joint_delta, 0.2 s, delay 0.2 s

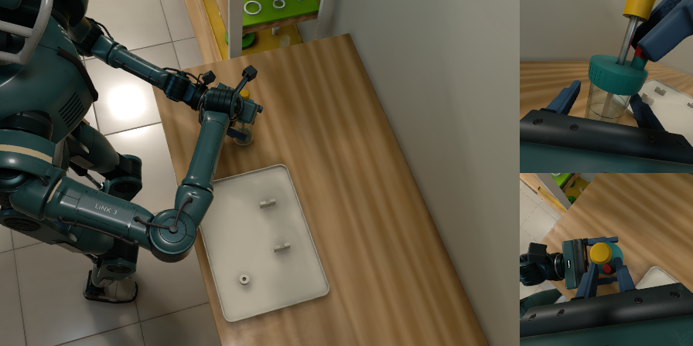R joints 80 22 -86 99 -105 61 11, 473 61 174, 21 48 -86, 92 -39 1, 28. L joints -2 19 -30 107 -18 -11 -146, 498 72 89, 89 -45 -8, -45 -89 1, 84. Torso joints 442. Base. Camera 453 -699 1404, 5 43 -90, 100 -2 4

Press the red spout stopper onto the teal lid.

R510601524561546515452500 L379547545606477516513500 B500500500
